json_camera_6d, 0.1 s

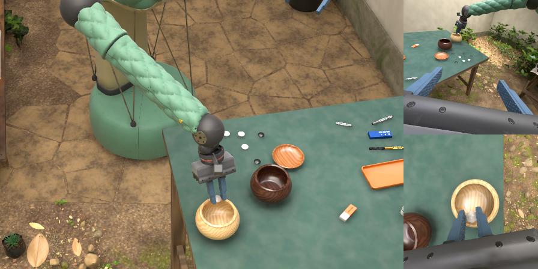R 46 176 1745, 14 89 43, -90 29 -31, 21. L 345 -441 2112, -55 78 -30, -82 -41 40, 110. Camera 1499, 4 -68 -73
{"right": {"position": [0.046, 0.176, 1.745], "rotation": [0.402, 0.348, -0.847, -0.905, 0.292, -0.310], "gripper": 0.021}, "left": {"position": [0.345, -0.441, 2.112], "rotation": [-0.193, -0.463, -0.865, -0.816, -0.415, 0.403], "gripper": 0.110}}

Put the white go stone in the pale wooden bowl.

{"right": {"position": [0.046, 0.194, 1.734], "rotation": [0.390, 0.367, -0.844, -0.913, 0.274, -0.303], "gripper": 0.018}, "left": {"position": [0.344, -0.441, 2.112], "rotation": [-0.193, -0.465, -0.864, -0.816, -0.414, 0.404], "gripper": 0.110}}
